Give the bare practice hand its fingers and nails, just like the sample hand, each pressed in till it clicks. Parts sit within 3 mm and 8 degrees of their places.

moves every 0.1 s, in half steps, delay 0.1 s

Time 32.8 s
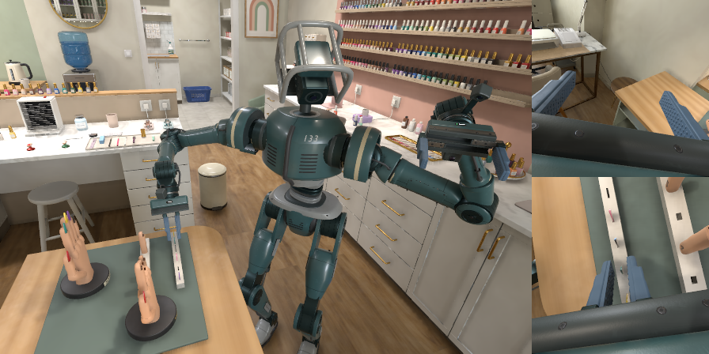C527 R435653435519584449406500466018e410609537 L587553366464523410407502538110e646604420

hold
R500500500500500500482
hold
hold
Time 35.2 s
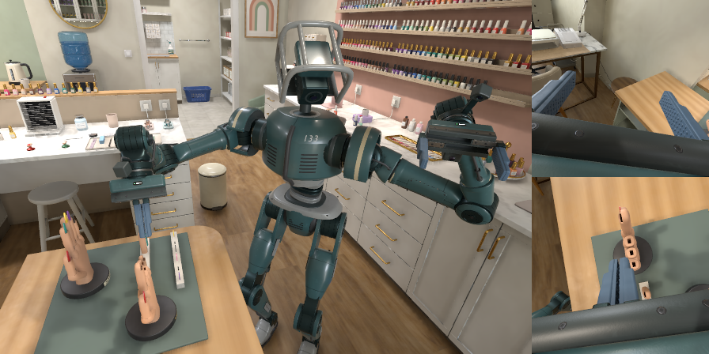C527 R439605379519584450406501466001e420601472 L587553366464523410407502538110e646604420

R501476449
R500490472
hold
hold
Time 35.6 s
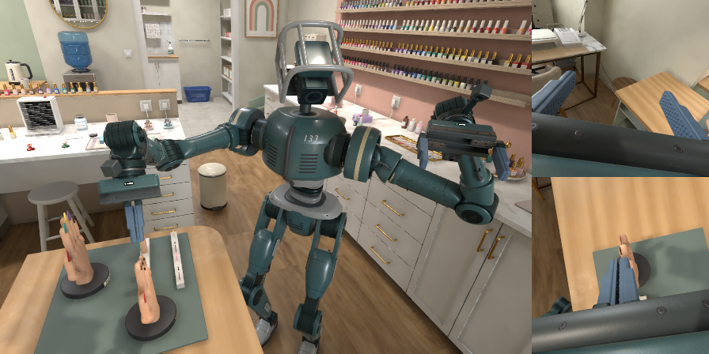C527 R439601370518584450406500466001e427593462 L587554366464523410407502538110e646604420

hold
R507500481
R515502462
R516508459
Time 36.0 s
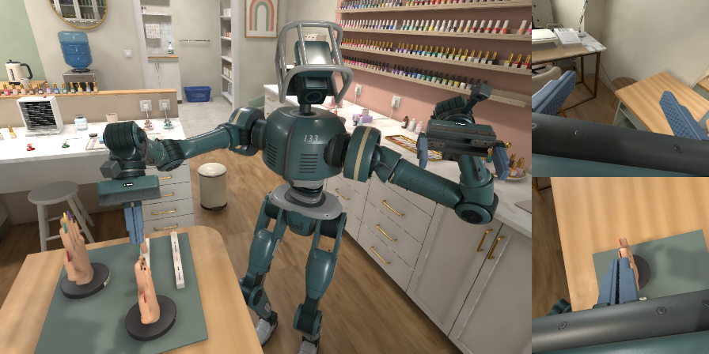C527 R440601367518584449406500466001e428592461 L586553366464523410407502538110e646604420

R510514472
R504516485
R499518496
R498518498
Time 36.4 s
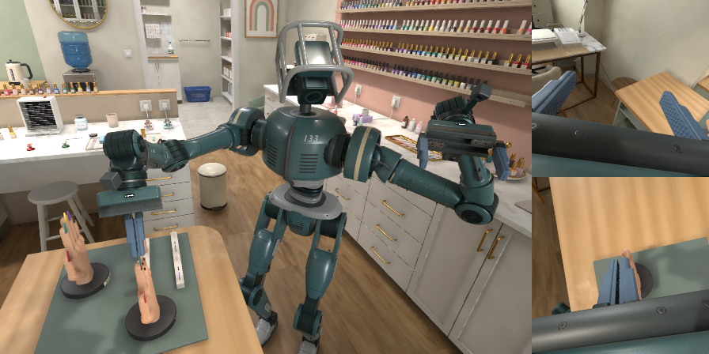C527 R442604362518584449406500466001e432591457 L587553366464523410407502538110e646604420

R498516500
R498518500
R498522500
R498526500
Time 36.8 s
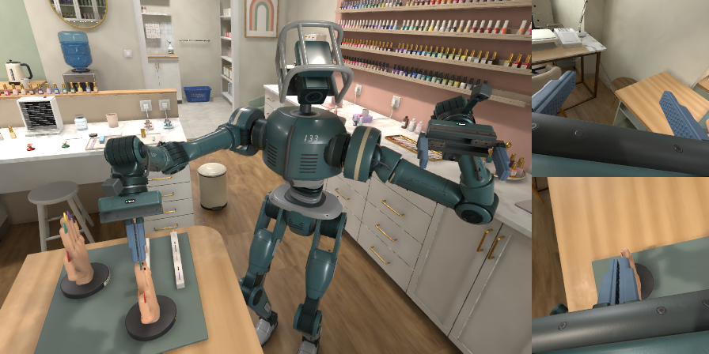C527 R442607362518584449406500466001e432593458 L587553366464523410407502538110e646604420

R498528500
R498524500
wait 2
R498514500
R498506500
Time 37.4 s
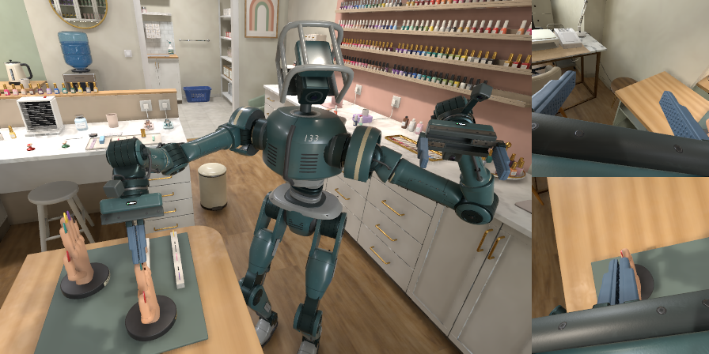C527 R442607362518583447406499466001e431594459 L587553366464522410407502538110e646604420

R498504500
R498502500502500500517
hold
hold
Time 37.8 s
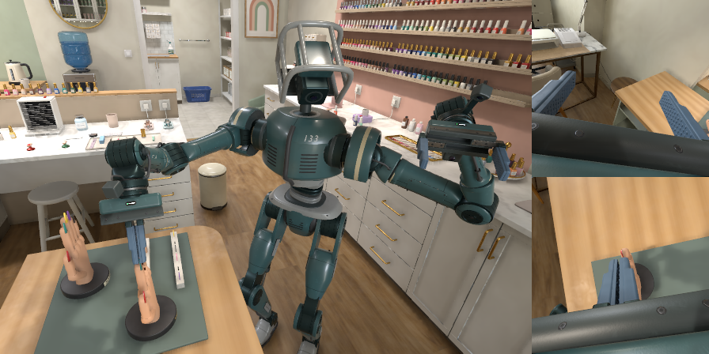C527 R442608362519584449406500466002e431594458 L587554366464523410407502538110e646604420

hold
hold
hold
hold
R493510519498500500516
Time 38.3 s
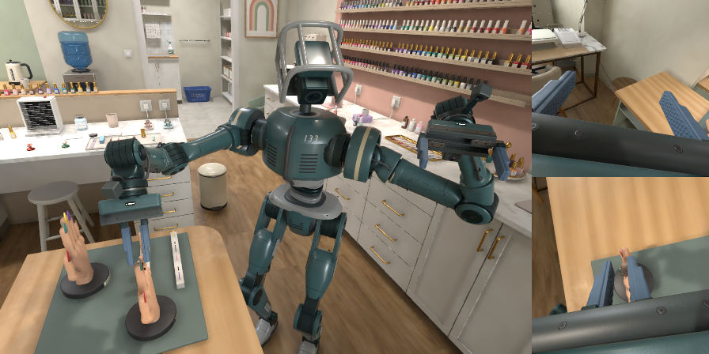C527 R442608362518584449406500466018e431594458 L587553366464523410407502538110e646604420

R481522539
R468542559498500498500
R463556570495500497500
R460570576495500497500e454572585
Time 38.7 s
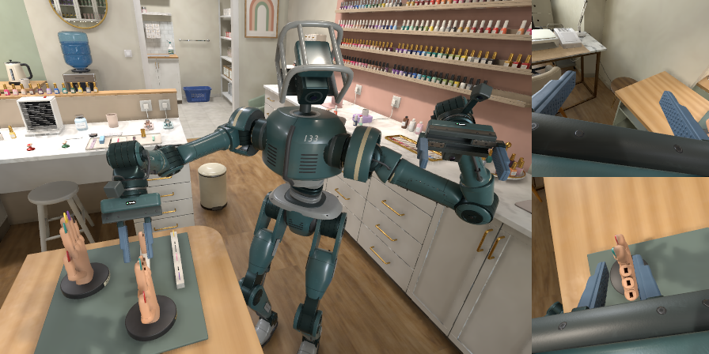C527 R438612369519583448406500466034e425600465 L587553366464523410407502538110e646604420

R462570574496500499500
R464570572496500499500
R465566570496498499500
R472552557
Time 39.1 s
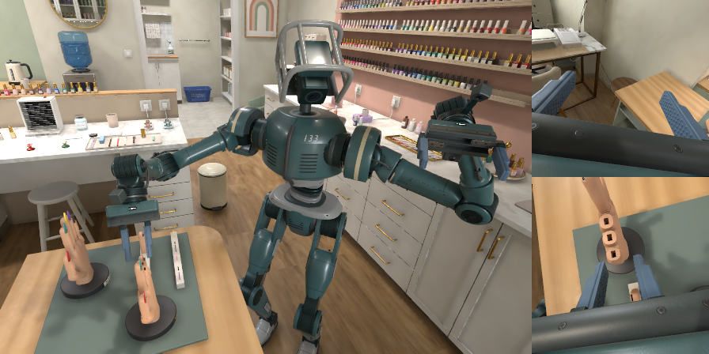C527 R430627385520581444406500467034e416613484 L587553366464523410407502538110e646604420

R479536537
R490520518
R497508507
hold
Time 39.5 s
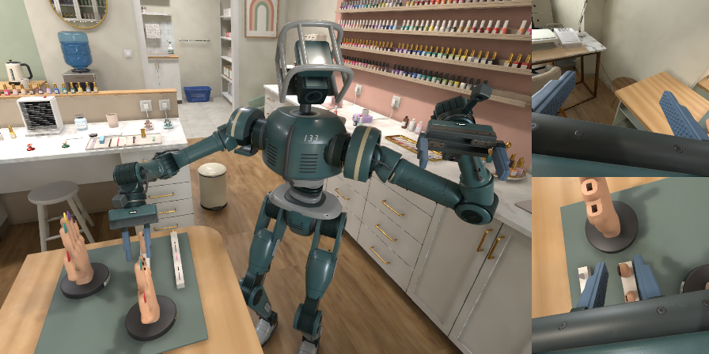C527 R426635394521580444406500466034e413617495 L587553366464523410407502538110e646604420

hold
R500518500
R498536500
R498544500
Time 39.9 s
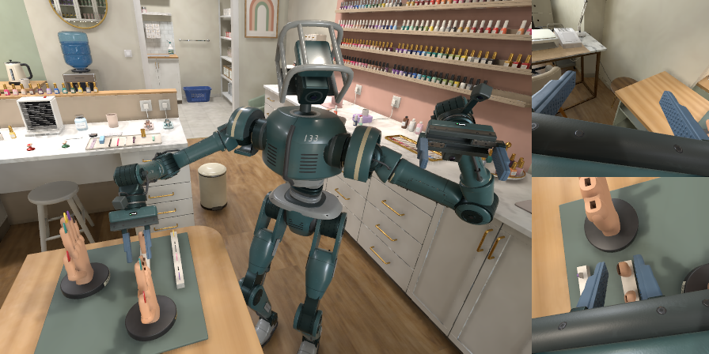C527 R426638394521580444406500466034e413618496 L587553366464523410407502538110e646604420

R498536500
R500524500
R500512500
hold
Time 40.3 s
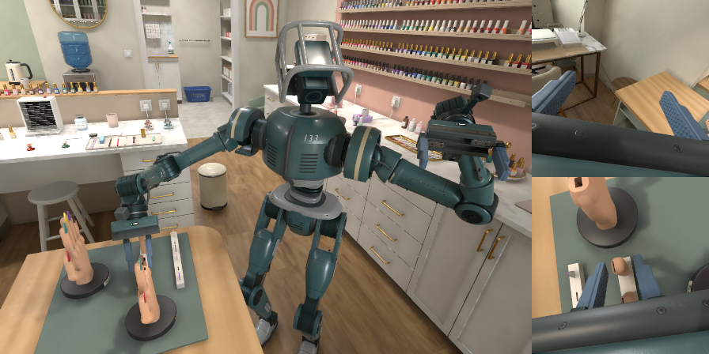C527 R425644394521580444406500466034e414621497 L587553366464523410407502538110e646604420

hold
R500500500500500500466
hold
hold
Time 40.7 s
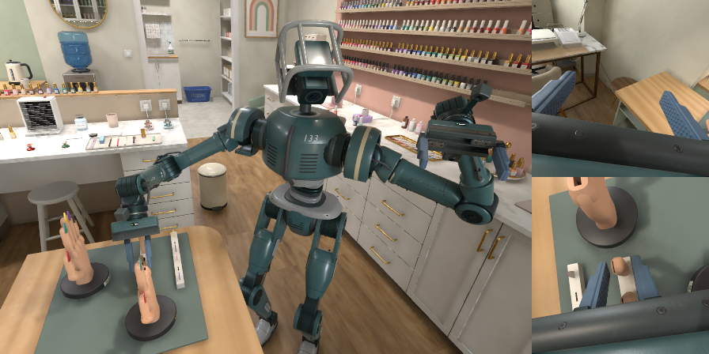C527 R425645394521580444406500466026e414621497 L587553366464523410407502538110e646604420

hold
hold
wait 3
R500474500
R502444498
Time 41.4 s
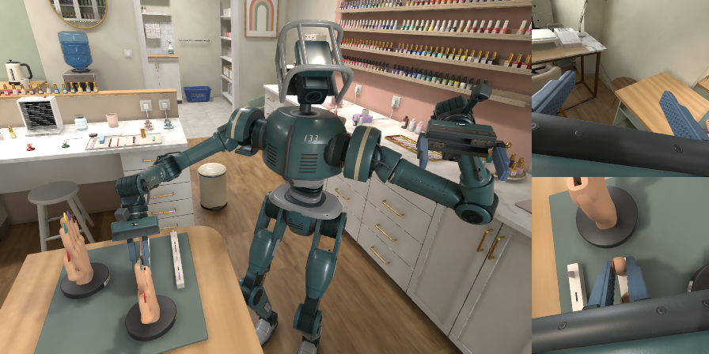C527 R425645394521580444406500466016e414621497 L587553366464523410407502538110e646604420

R503414493
R508398489
R513394478
R520396467500502500500
